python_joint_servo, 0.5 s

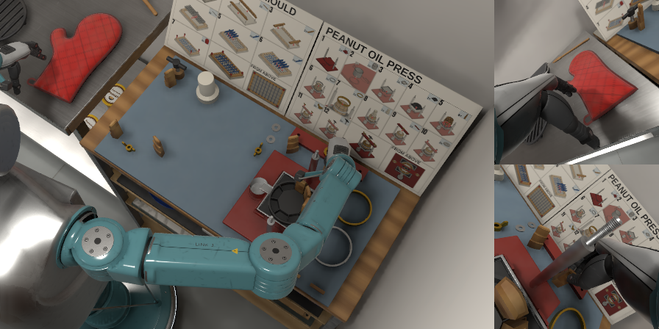R joints 91 75 -111 72 114 -30 -26, 513 -541 98, 3 1 -100, 99 16 3, 4, tips 15 38 124, 24 57 125, 6 56 126. L joints 11 39 -8 133 28 -92 31, 415 281 122, 0 0 -100, -100 0 0, 96, tips 15 12 123, 21 -106 124, 4 -106 125. Torso joints 363. Base. Camera -57 -578 1387, 34 16 -92, 42 -91 -1
right.servo_j([1.593, 1.313, -1.929, 1.257, 1.995, -0.527, -0.455])
right.gripper.move(0.004)
right.move_thumb(0.015, 0.038, 0.124)
right.move_index(0.024, 0.057, 0.125)
right.move_middle(0.006, 0.056, 0.126)
left.servo_j([0.192, 0.679, -0.135, 2.330, 0.483, -1.609, 0.533])
left.gripper.move(0.096)
left.move_thumb(0.015, 0.012, 0.123)
left.move_index(0.021, -0.106, 0.124)
left.move_middle(0.004, -0.106, 0.125)
torso.move(0.363)
base.move(0.000, 0.000, 0.000)

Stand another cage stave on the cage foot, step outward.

right.servo_j([1.784, 1.423, -1.827, 1.360, 1.846, -0.802, -0.369])
right.gripper.move(0.000)
right.move_thumb(0.016, 0.048, 0.121)
right.move_index(0.023, 0.053, 0.124)
right.move_middle(0.006, 0.051, 0.123)
left.servo_j([0.192, 0.678, -0.135, 2.331, 0.483, -1.609, 0.534])
